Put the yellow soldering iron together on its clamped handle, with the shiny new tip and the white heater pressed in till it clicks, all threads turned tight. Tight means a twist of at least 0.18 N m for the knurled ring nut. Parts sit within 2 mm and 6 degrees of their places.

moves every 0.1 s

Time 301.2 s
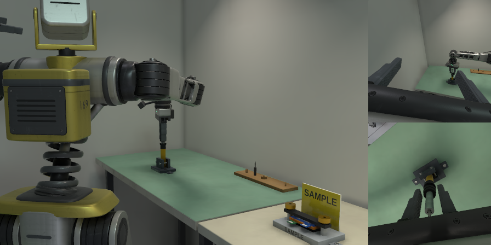C507 R480562637500600500470500595033e506510570 L363456574565508575569534437110e305520544

R500500500500444500500
R500500500500444500500
R500500500500444500500
R500500500500444500500
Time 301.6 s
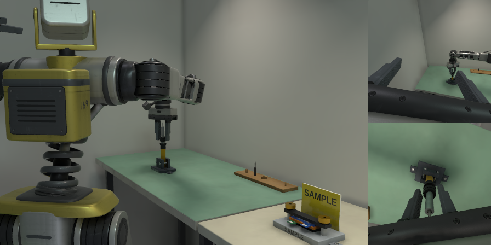C507 R480562637500600500409500542033e507509570 L363456574565508575569535437110e305520544

R500499501500444500500
R500499501500456500500
R500500500500478500500
hold
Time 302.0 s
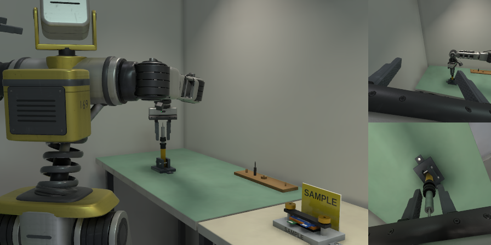C507 R480562638500600500401500484033e507508570 L363456574565508575569534437110e305520544

hold
R500500500500500500486
hold
hold
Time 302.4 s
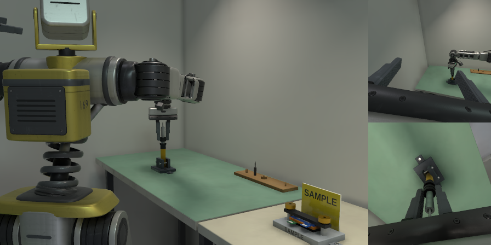C507 R480562637500600500401500483024e507508570 L363456574565508575569534437110e305520544

hold
R500500500500513500500
R500500500500535500500
R500500500500550500500
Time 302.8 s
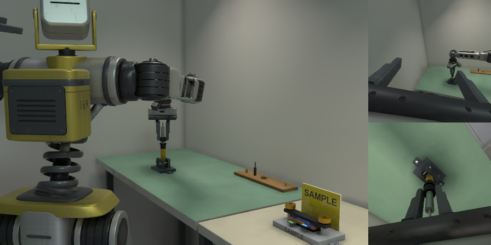C507 R480562637500600500401500516024e507509570 L363456574565508575569534437110e305520544

R499500500500555500500
R499500500500557500500
R499500500500557500500
R499500500500557500500e498506500
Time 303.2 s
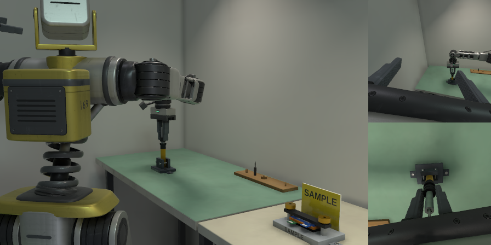C507 R480562637500600500445500583024e507509570 L363456574565508575569535437110e305520544

R499500500500557500500
R499500500500556501500
R499500500500556501500
R499500500500557500500
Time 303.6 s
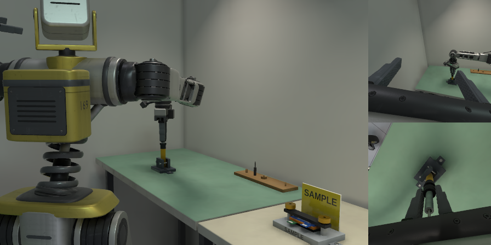C507 R480562637500600500524500597024e506511570 L363456574565508575569535437110e305520544

R499500500500557500500
R499500501500557500500
R499500501500557500500
R499500501501557500500
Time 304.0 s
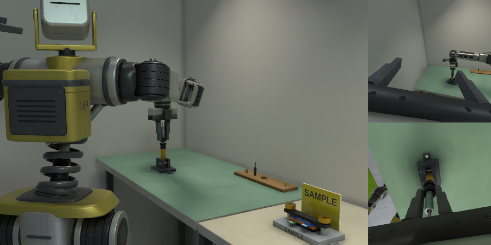C507 R480562637500600499583500556024e505512570 L363456574565508575569535437110e305520544

R499500501501557500500
R499500501501557500500
R499500501500556500500
R499500501500556500500
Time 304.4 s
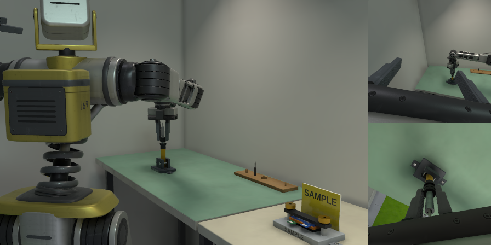C507 R480562637500600499594500467024e505513570 L363456574565508575569535437110e305520544

R500500501501557500500
R500500501501557500500e498507500
R500500501500557500500
R500500501500557500500
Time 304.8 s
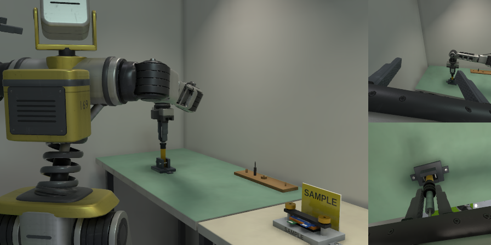C507 R480562637500600500538500408024e504515570 L363456574565508575569535437110e305520544

R500500501500557500500
R500500500500557500500
R500500500500557500500
R500500500500556500500
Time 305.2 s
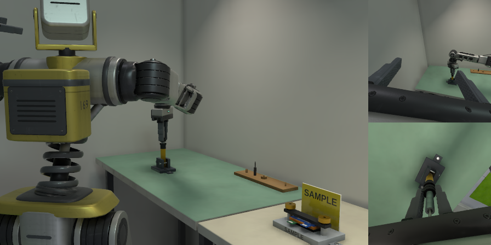C507 R480562637500600500457500410024e504516570 L363456574565508575569534437110e305520544

R500500500500556500500
R500500500500544500500
R500500500500523500500
hold
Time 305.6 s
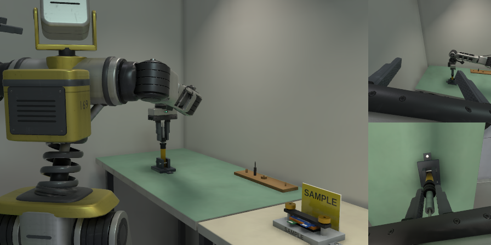C507 R480562637500600500419500442024e503518570 L363456574565508575569534437110e305520544

hold
R500500500500500500510
R500500500500500500509
hold
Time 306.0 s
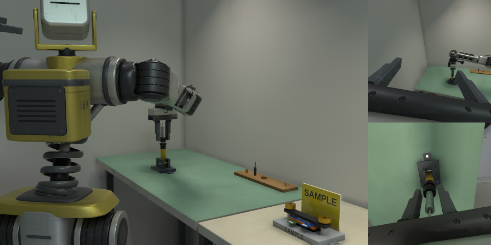C507 R480562637500600500419500442033e503518570 L363456574565508575569534437110e305520544

hold
R500500500500496500500
R500500500500477500500
R500500500500456500500
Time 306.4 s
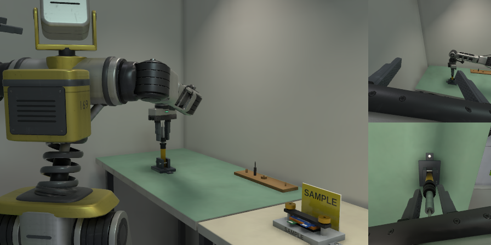C507 R480562637500600500427500431033e503517570 L363456574565508575569534437110e305520544

R500500500500445500500
R500500500500443500500
R500500500500443500500
R501500500500444500500
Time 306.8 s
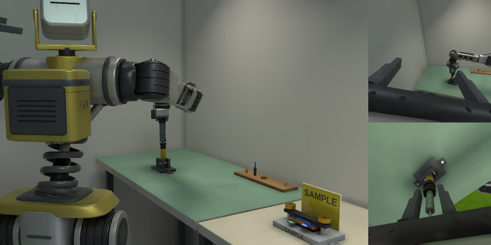C507 R479562637500600500511500401033e504515570 L363456574565508575569534437110e305520544

R501500500500444500500
R500500500500443500500
R500500500500443500500
R500500500500443500500e501500499
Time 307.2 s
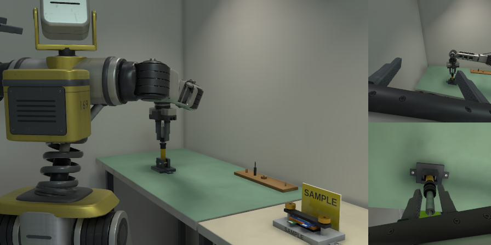C507 R480562637500600500581500441033e505513570 L363456574565508575569534437110e305520544

R500500500500444500500
R499500500500444500500
R500500500500443500500
R500500500500443501500
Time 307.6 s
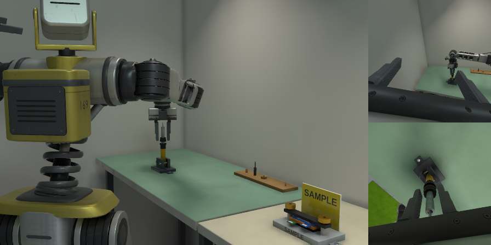C507 R480562637500600500598500520033e505513570 L363456574565508575569534437110e305520544

R500500500500443501500
R500500500500443500500
R500500500500443500500
R500500500500444500500
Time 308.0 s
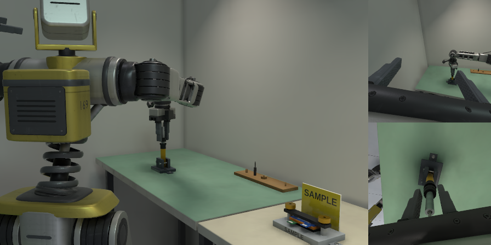C507 R479562637500600500551500586033e506511570 L363456574565508575569534437110e305520544

R500500500500444500500
R500500500500443500500
R500500500500443500500
R501500500500443500500
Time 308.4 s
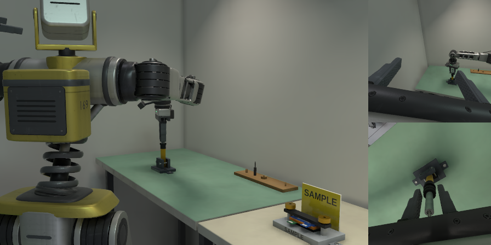C507 R480562637500600500471500596033e506510570 L363456574565508575569535437110e305520544

R500500500500444500500
R500500500500444500500
R500500500500443500500
R500499501500443500500
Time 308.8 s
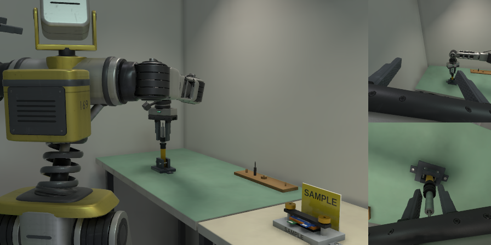C507 R480562637500600500410500543033e507509570 L363456574565508575569534437110e305520544

R500500500500443500500
R500500500500447500500
R500500500500466500500
hold
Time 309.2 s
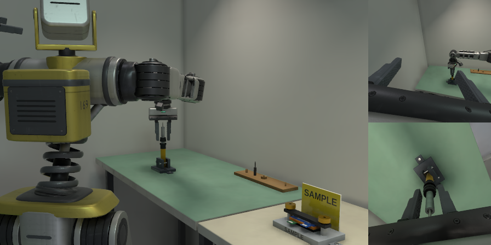C507 R480562637500600500401500483033e507508570 L363456574565508575569535437110e305520544

hold
R500500500500500500486
hold
hold
hold
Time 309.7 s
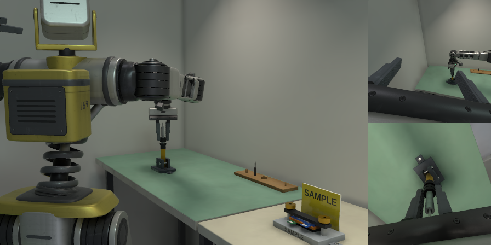C507 R480562638500600500401500483024e507508570 L363456574565508575569534437110e305520544

R500500500500504500500
R500500500499523500500
R500500500499544500500e498504499
R500500500500555500500
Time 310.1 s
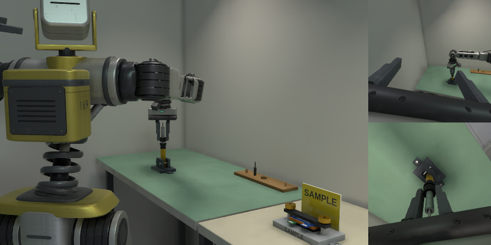C507 R480562638500600500401500515024e506509571 L363456574565508575569534437110e305520544

R499500500500557500500
R499500500500557500500
R499500500500557500500
R499500500500556500500
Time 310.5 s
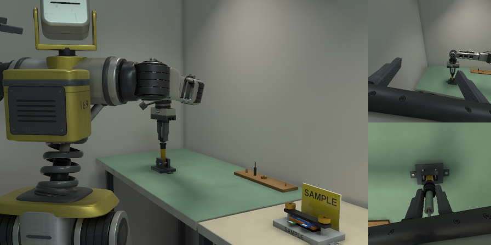C507 R480562637500600500445500584024e506510570 L363456574565508575569535437110e305520544

R499500500500556500500
R499500500500557500500
R499500500500557500500
R499500500500557500500
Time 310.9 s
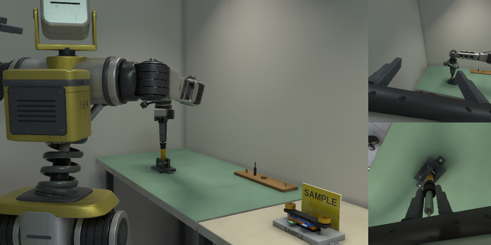C507 R480562637500600500525500597024e506510570 L363456574565508575569535437110e305520544

R499500501500556500500e497506500
R499500501500556500500
R499500501500557500500
R499500501501557500500
